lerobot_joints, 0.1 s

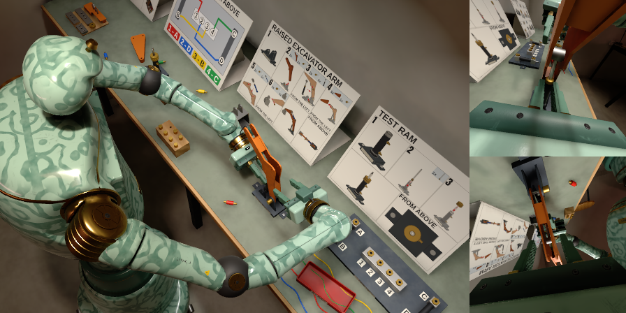R joints 58 31 -43 54 151 -112 -54, 537 -174 177, -19 88 -44, -98 -21 0, 48. L joints 52 18 -74 74 133 -23 104, 521 -93 112, 27 -93 -24, -96 -27 -1, 14. Torso joints 378. Base. Camera 184 -677 1267, 20 51 -84, 93 -37 0
{"right_j1.pos": 58.3, "right_j2.pos": 31.2, "right_j3.pos": -43.5, "right_j4.pos": 54.3, "right_j5.pos": 151.3, "right_j6.pos": -111.8, "right_j7.pos": -54.4, "right_grip.pos": 44, "left_j1.pos": 51.8, "left_j2.pos": 18.1, "left_j3.pos": -73.6, "left_j4.pos": 74.2, "left_j5.pos": 133.1, "left_j6.pos": -23.3, "left_j7.pos": 103.7, "left_grip.pos": 13, "t1.pos": 377.5, "forward.pos": 0.0, "left.pos": 0.0, "turn_left.pos": 0.0}

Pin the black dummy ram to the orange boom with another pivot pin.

{"right_j1.pos": 43.2, "right_j2.pos": 40.0, "right_j3.pos": -36.4, "right_j4.pos": 76.4, "right_j5.pos": 144.6, "right_j6.pos": -90.2, "right_j7.pos": -49.1, "right_grip.pos": 30, "left_j1.pos": 51.8, "left_j2.pos": 18.2, "left_j3.pos": -73.7, "left_j4.pos": 74.3, "left_j5.pos": 133.1, "left_j6.pos": -23.2, "left_j7.pos": 103.7, "left_grip.pos": 0, "t1.pos": 377.5, "forward.pos": 0.0, "left.pos": 0.1, "turn_left.pos": 0.0}
